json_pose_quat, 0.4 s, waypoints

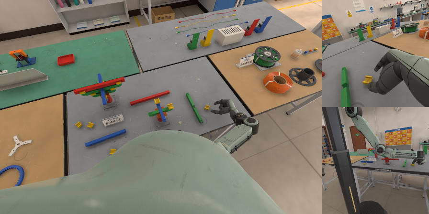R 624 -265 51, 24 70 -68, 94 -33 0, 27, tips 19 24 149, 20 88 150, 8 53 90, -13 48 80. Base. Head 10 60. Camera 96 11 870, 49 9 -86, 17 -98 0
{"arm": {"position": [0.624, -0.265, 0.051], "rotation": [0.234, -0.746, -0.531, -0.327], "gripper": 0.027, "thumb": [0.019, 0.024, 0.149], "index": [0.020, 0.088, 0.150], "middle": [0.008, 0.053, 0.090], "ring": [-0.013, 0.048, 0.080]}, "base": [0.000, 0.000, 0.000], "head": [0.174, 1.045]}

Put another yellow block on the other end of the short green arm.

{"arm": {"position": [0.633, -0.238, 0.027], "rotation": [0.233, -0.746, -0.531, -0.327], "gripper": 0.025, "thumb": [0.019, 0.026, 0.149], "index": [0.020, 0.085, 0.150], "ring": [-0.013, 0.049, 0.079]}}
